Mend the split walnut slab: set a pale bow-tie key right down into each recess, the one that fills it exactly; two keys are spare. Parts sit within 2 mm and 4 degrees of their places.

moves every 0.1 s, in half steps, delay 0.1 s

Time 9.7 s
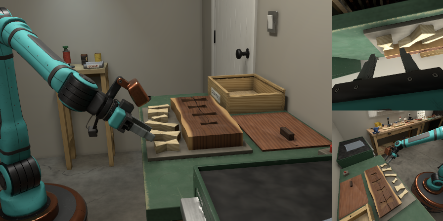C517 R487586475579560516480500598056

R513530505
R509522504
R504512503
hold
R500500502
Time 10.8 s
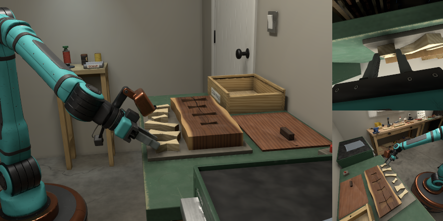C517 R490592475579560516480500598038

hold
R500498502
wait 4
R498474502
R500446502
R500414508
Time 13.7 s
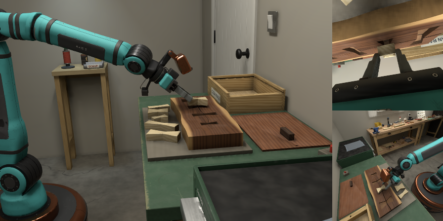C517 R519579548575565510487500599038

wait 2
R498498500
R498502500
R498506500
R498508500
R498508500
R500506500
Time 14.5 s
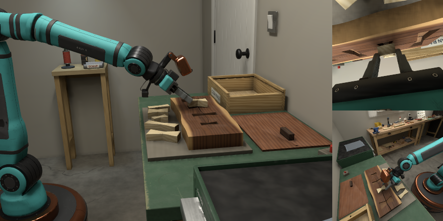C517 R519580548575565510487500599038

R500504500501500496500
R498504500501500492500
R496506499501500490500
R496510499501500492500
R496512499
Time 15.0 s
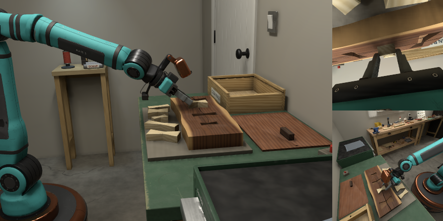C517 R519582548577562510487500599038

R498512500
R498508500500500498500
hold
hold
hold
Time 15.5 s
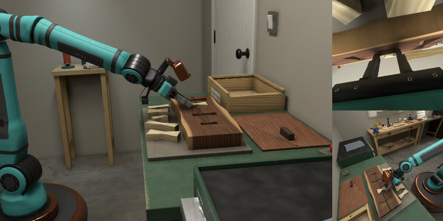C517 R519584548579560510487500599038

hold
R498500500500500500518
R498494500
R492476499
R483456494500498500500
R452454482500490500500
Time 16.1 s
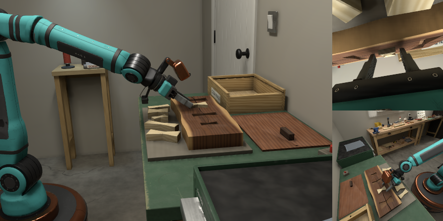C517 R518583548579560510487500599056

R419468469500480500500
R393484458500470500500
R382494457500462500477
R385500456500462500500
R393508459499466502500
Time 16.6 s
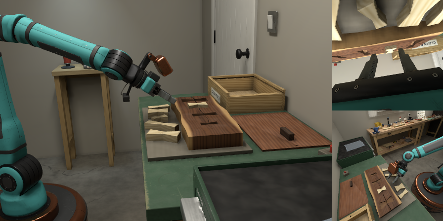C517 R500578541576560524470500595040

R418520469499476502500
R445530480499484502500
R474526490
R488516497
hold
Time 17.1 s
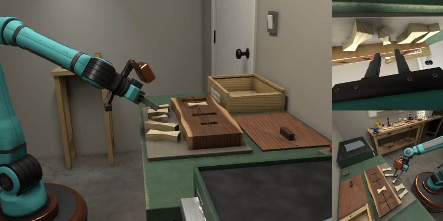C517 R487583535571561535456500590033

hold
hold
R511512505
R523526511
R531538515
R526540515
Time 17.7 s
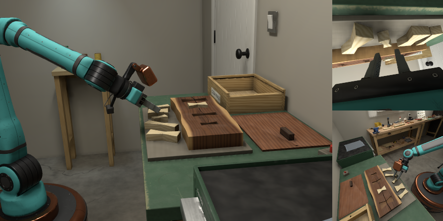C517 R489585537571561535456500590033

R517534511
R510526507501500498500
hold
hold
R499500502
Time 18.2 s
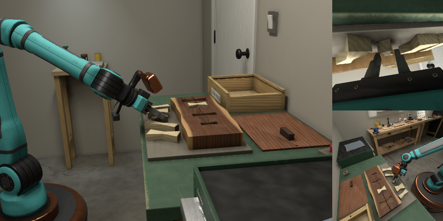C517 R493592538572561535456500590033

R497498501500500500467
hold
hold
hold
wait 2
R500472500
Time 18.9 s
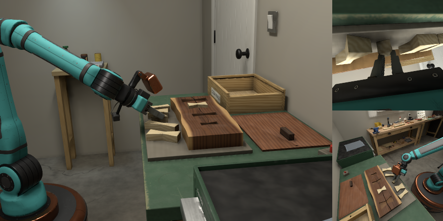C517 R492592538572561535456500590015

R501442498
R512410490499504502500
R526402475499508502500
R556424449498516504500
R581456425498522504500
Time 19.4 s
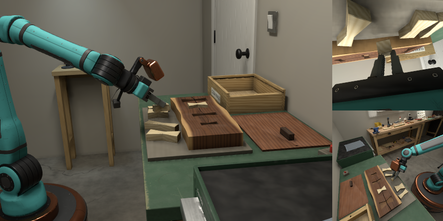C517 R495578536572561533459500591015

R600484411498526505500
R607496405498530506500
R607498402498530506500
R606498403498530506500
R603500405497526505500
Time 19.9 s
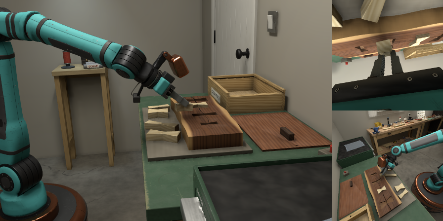C517 R516575517574565518477499597015

R594504414497524503500
R573516434498516502500
R547526456
R523524479
hold
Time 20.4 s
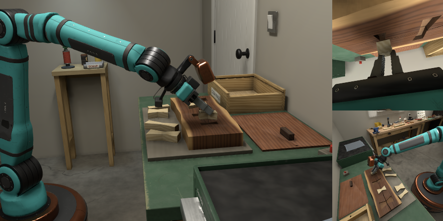C517 R533579502573567508489499599015

hold
hold
hold
R498502502
R498504502
R498508502
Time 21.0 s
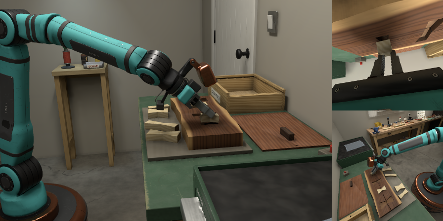C517 R533580502574567508489500599015

R498508502
R498508502
R498504502500500498500
R498502502501500494500
R496502502503500488500
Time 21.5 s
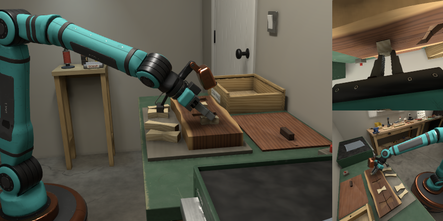C517 R533582502574567508489500599015

R496504502501500488500
R496508500501500490500
R498510502
R498510500
R498506502
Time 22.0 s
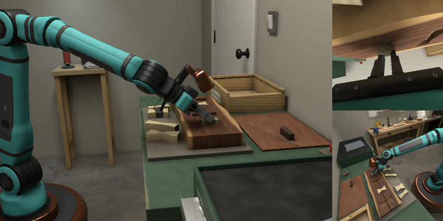C517 R533584502578562509489499599015

hold
hold
R500500502500500500518
R498494502
R494476501
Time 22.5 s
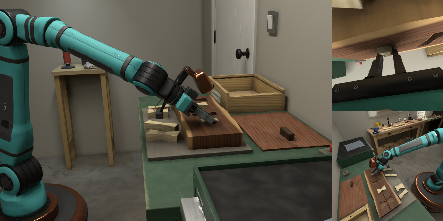C517 R533585502578561509490500599033

R484456500500502500527
R454456501500506500500
R422468500500512500500
R394482500500520500500
R380492499500526500500
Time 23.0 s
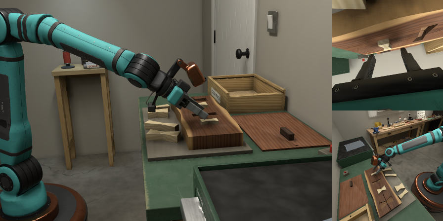C517 R525579502579561506494499600060

R376498498500530500500
R376500497498530500500
R376498498498530500500
R375498498498530500500
R381502499500528500500
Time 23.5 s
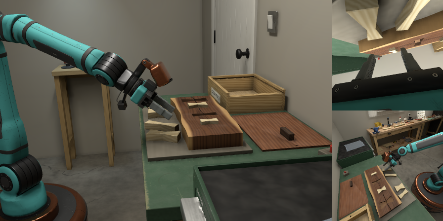C517 R499578501578561489514500599060

R392508500500522500500
R420520500500516500500
R447530501
R473526499
hold
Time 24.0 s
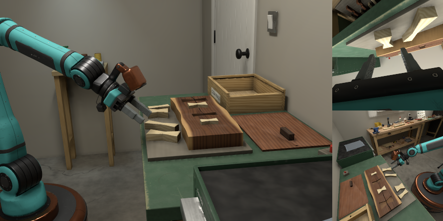C517 R481582501577561479527500596060

hold
hold
hold
R506514498
R513528496498502501500
R517540495
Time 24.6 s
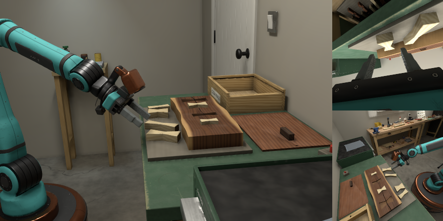C517 R481584501576561478527500596060

R517540495
R510532497
R505522496
R502512499
hold
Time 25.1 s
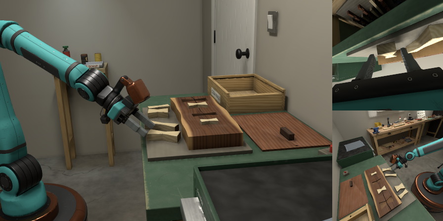C517 R484591500576561477528501596060

R500500500
R498498501500500500460
R498498501500500500460
R498498501500500500460
R498498501500500500490
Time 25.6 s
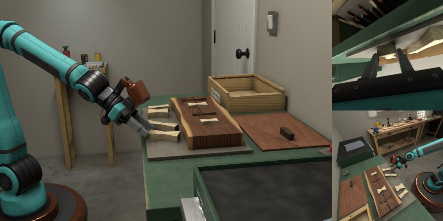C517 R484592500576561477528501596043

R498498501500500500490
R498498501500500500490
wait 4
R498472501
R499442502
R504410513500496500500
R512398532500494500500
R526420567500488500500
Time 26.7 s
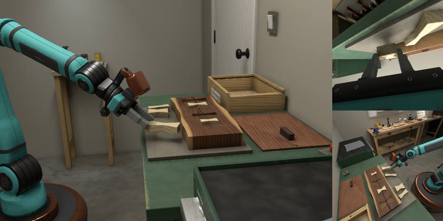C517 R484583501576561478527500596042

R540450601500486500500
R549480624500482500500
R554494633500478502500
R554498636500476502500
R554498637500476502500
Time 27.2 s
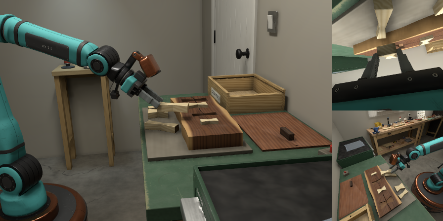C517 R494575522577562486516501599042

R553498638502476502500
R554500637502476502500
R555500636502476502500
R555500636500478502500
R550502631500480502500
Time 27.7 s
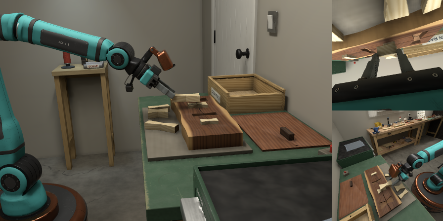C517 R505575550577564499500501600042

R546504623502482502500
R534518593502488500500
R524528562
R511524531
hold
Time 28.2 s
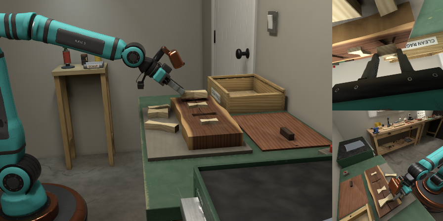C517 R513578570576565506491501600042

hold
hold
hold
R498498500
hold
R498498498
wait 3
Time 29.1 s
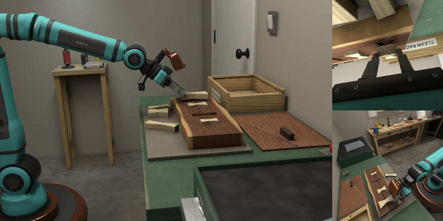C517 R514580571576564507491501600042

hold
R496500500
R496502502
R496506502
R498506500
R498506500
R498504500
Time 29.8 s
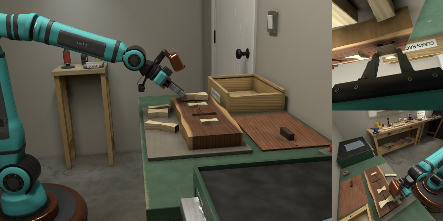C517 R514581571576564507491501600042

R498506500500500496500
R498506500501500492500
R496508500
R496508500501500494500
R498510500
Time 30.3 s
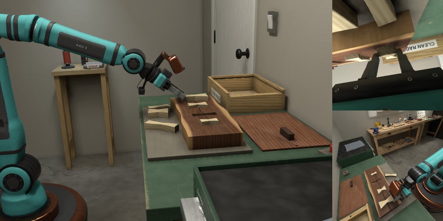C517 R514583571578562507491501600042

R498512500
R498508500
hold
hold
R498498500500500500518
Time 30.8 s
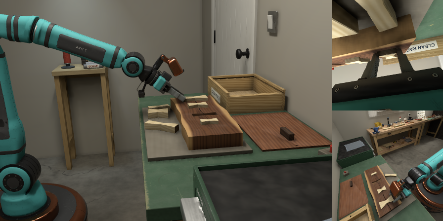C517 R514585571579561507491501600042

R498494500
R496478500
R488458499500498500500
R458456498500494500500
R426466495500490500500
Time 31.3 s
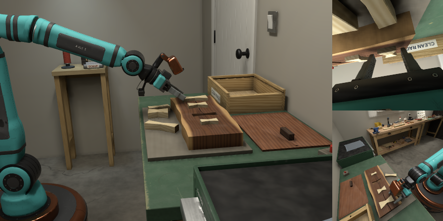C517 R513582571579561507490501600060

R400482494502484500500
R388492492502480500476
R390502494502480500500
R401508497500482500500
R425520497500486502500
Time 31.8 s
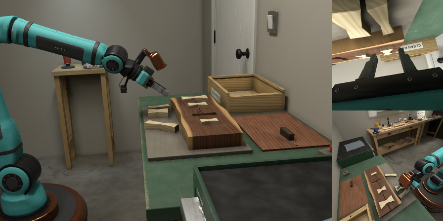C517 R495578570578561516480500598039

R453528497
R476526498
hold
R496502501500500500500
hold
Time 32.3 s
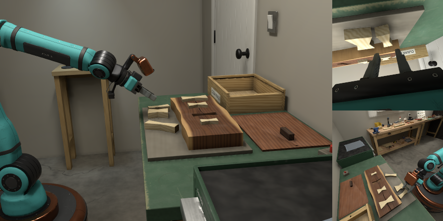C517 R485583570576561521474500596036

hold
R498498499
R506506502
R519520505
R529532508
R531540508
R523536506
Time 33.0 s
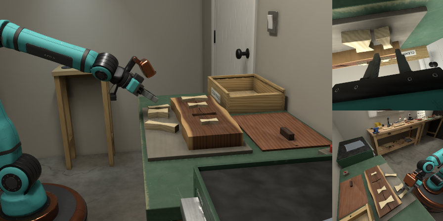C517 R487586570576562521474500597036

R515530506501500498500
R507520504
hold
hold
hold
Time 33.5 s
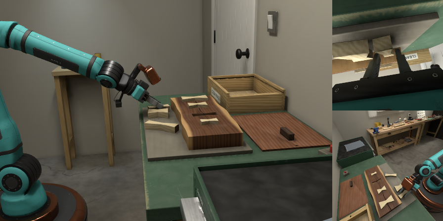C517 R491592571576561521474500597036

R498498499500500500463
hold
hold
hold
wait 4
R498472499
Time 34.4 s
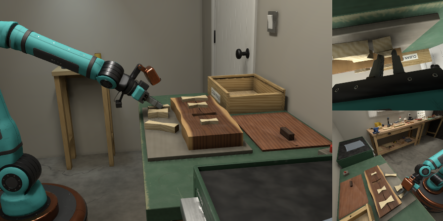C517 R491592571576561521474500596019

R501444498
R506412491500502500500
R518402478
R542422451499506502500
R566454424499508502500
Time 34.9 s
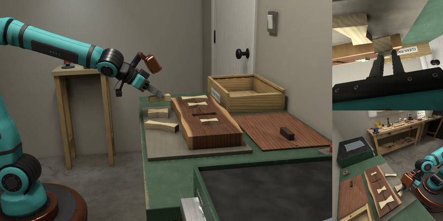C517 R493579569576561520474500597019

R582482406499510504500
R589494398499512504500
R589496398499512504500
R589498399498512502500
R589498397498512502500
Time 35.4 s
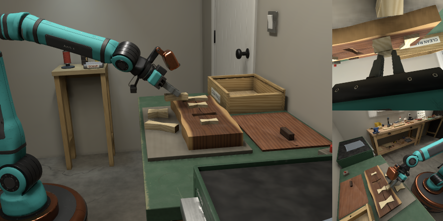C517 R510575550576564515481499598019

R588500398498512502500
R583500402500510502500
R576506410500508502500
R557516433500506502500
R538526456
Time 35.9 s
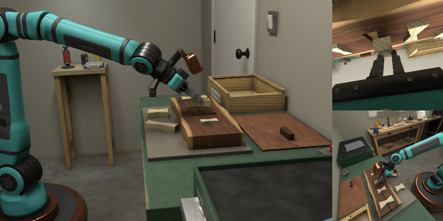C517 R528576529575565509488499599019

R518522480
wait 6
R498496502
hold
hold
R498498500
R496504500
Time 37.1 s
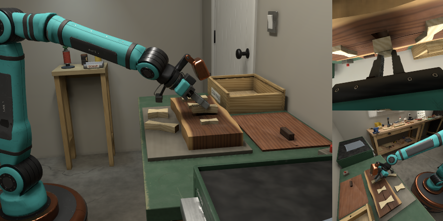C517 R532580526575566508490500599019

R496508500
R496508500
R498506500
R500504500
R500504502498500496500
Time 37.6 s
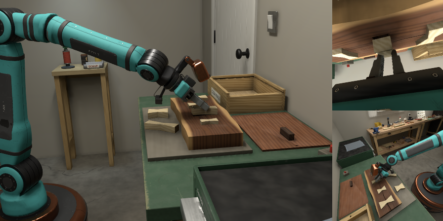C517 R532581525575566508490500599019

R498504502499500492500
R496504502501500490500
R496506500
R498510500
R498512500
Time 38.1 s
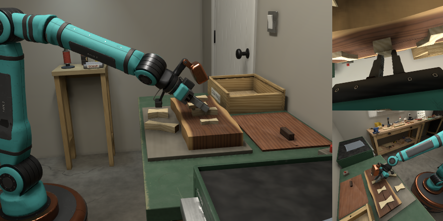C517 R532583525578562508489500599019

R498510500
hold
hold
hold
R498498502500500500518
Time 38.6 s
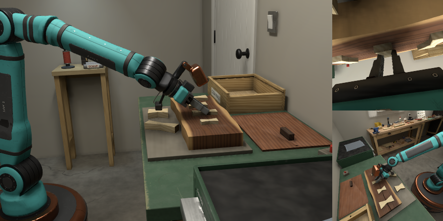C517 R532585525578562508489500599019

R498492502
R498472502
R494446501500500500540
R477422504500500500540
R457404507500500500540
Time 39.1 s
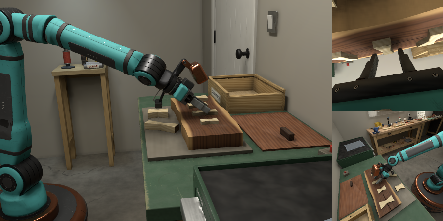C517 R532581526578562508489500599058

R434400513500500500533
R418402517
R414410519
R416418517
R430432515
